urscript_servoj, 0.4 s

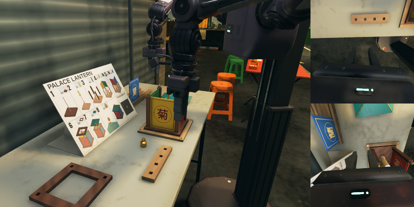R joints 117 42 -127 112 -66 12 94, 449 -199 1031, 0 0 -100, -89 47 0, 29. L joints 124 66 -133 111 -74 8 -83, 431 344 1031, 0 0 -100, -56 -83 0, 34. Torso joints 824. Base. Camera 577 909 1295, -11 -92 -37, -99 12 2
servoj([2.0492, 0.7294, -2.2137, 1.9476, -1.1562, 0.2162, 1.6328]) # right
rq_move(187) # right
servoj([2.1577, 1.1453, -2.3229, 1.9304, -1.2937, 0.1384, -1.4514]) # left
rq_move(175) # left
set_torso([0.824])
set_base([0.000, 0.000, 0.0000])

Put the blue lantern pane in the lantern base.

servoj([1.9761, 0.7670, -2.2314, 1.5962, -1.1951, 0.2740, 1.2698]) # right
servoj([2.1570, 1.1443, -2.3229, 1.9308, -1.2933, 0.1377, -1.4501]) # left
set_base([0.000, 0.000, 0.0003])
